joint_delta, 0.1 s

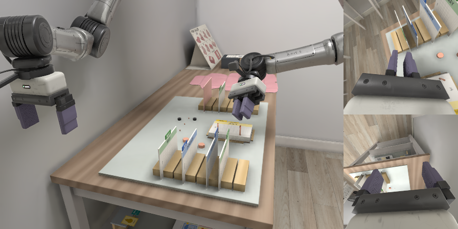R joints 35 15 -25 76 26 -103 20, 580 -222 1006, 0 0 -100, 0 -100 0, 94. L joints 6 41 -88 117 -50 -74 65, 234 134 914, 82 -9 -57, -39 -82 -43, 18. Torso joints 642. Base. Camera 949 199 1224, -85 -34 -40, -34 94 -6

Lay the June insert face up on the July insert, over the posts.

L511479550517597489508500 B500500500
